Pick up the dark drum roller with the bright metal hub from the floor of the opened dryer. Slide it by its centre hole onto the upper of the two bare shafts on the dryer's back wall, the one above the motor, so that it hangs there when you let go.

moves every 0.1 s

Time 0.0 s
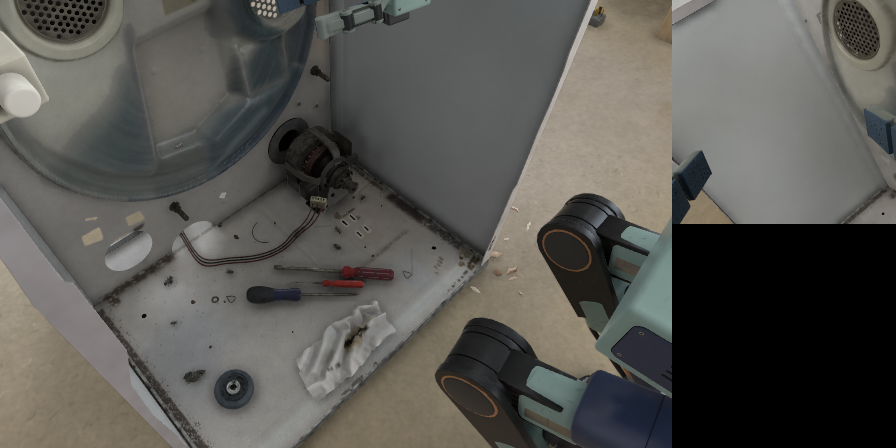C551 R485591413411507454458526587138e573516400

R500500500500500500460
R499504498500500499460
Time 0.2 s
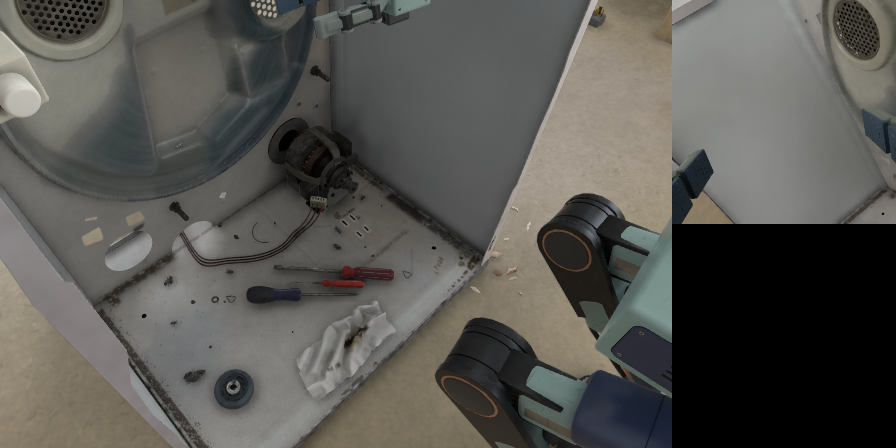C551 R485591413411507454458526587135e573516400

R497510494501500498461
R495520487503501496500
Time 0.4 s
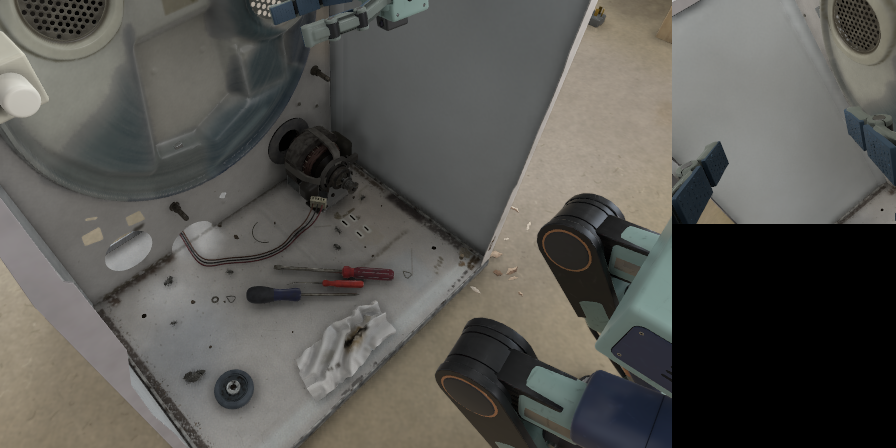C551 R484594412411509455458526587105e572516400

R492530481504501494500
R489538477505501492500
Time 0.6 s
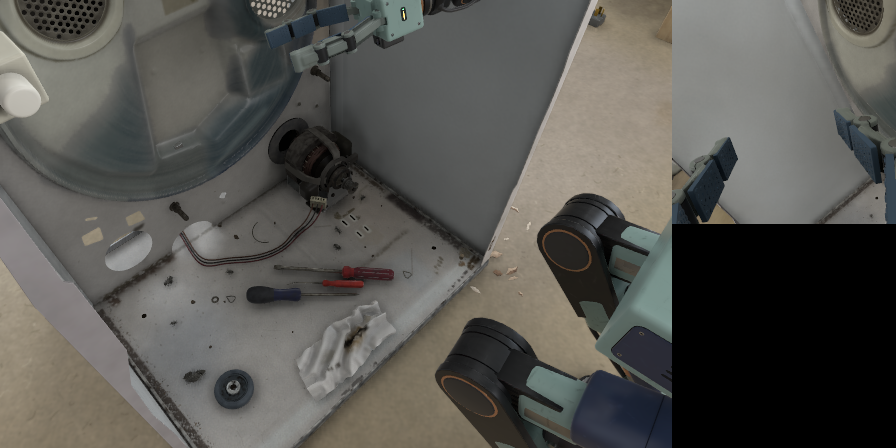C551 R482601407412515456460526588097e570516400

R488543475505502490500
R488545472505502490500
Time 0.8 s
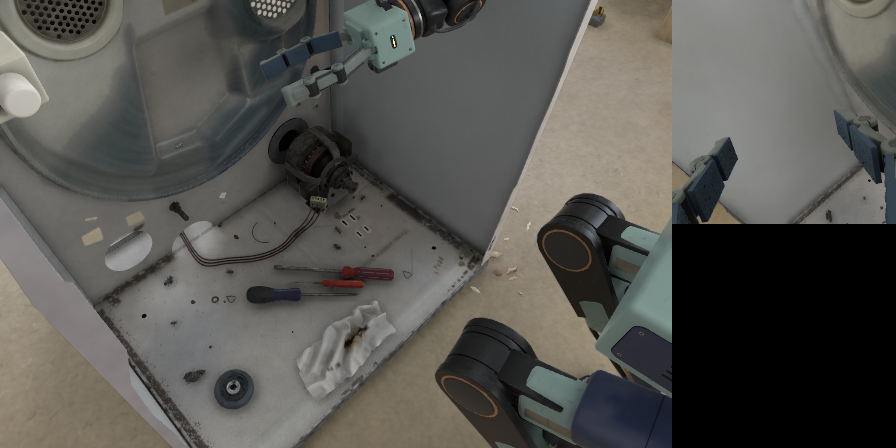C551 R480608403412521457463525589097e566517399

R488545472506501490500
R489546473506501490500
